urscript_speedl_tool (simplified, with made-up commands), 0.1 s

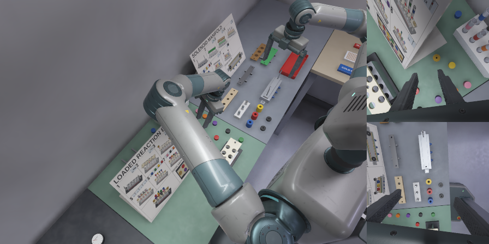R 407 772 774, 0 100 0, 66 0 -76, 128. L 74 964 608, -22 97 -13, -49 0 87, 48. Base. Camera 1095, -1 85 53, 100 1 0

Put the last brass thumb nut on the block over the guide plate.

right: speedl(in_tool([0.000, 0.000, 0.000, 0.00, 0.00, 0.00]), a=5)
right: rq_move(0)
left: speedl(in_tool([0.068, 0.074, 0.021, 0.19, 0.06, -0.75]), a=5)
left: rq_move(160)
set_base([0.000, 0.000, 0.00])
